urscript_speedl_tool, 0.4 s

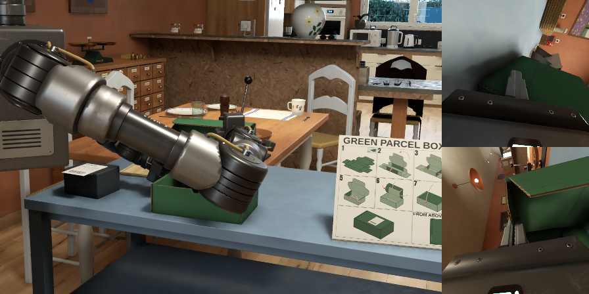R 23 283 1514, -15 -5 99, 2 100 6, 2. L -77 465 1625, 87 38 -32, 36 -93 -13, 0. Base. Camera 1314, 0 22 98, 100 -2 0

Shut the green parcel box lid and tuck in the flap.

speedl(in_tool([-0.015, -0.034, -0.029, -0.34, 0.01, 0.17]), a=5) # right
rq_move(145) # right
speedl(in_tool([0.000, 0.000, 0.000, 0.00, 0.00, 0.00]), a=5) # left
rq_move(254) # left
set_base([0.000, 0.000, 0.000])
